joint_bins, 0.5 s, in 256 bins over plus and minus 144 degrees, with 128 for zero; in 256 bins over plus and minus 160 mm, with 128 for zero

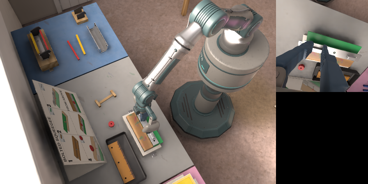R joints -32 49 85 3 44 9, 568 343 920, 0 5 -100, -34 94 4, 27. Torso joints 244. Base. Camera 665 822 2111, -7 -46 -88, -99 12 1

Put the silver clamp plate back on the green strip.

128 129 128 128 127 128 1 128 128 128 128
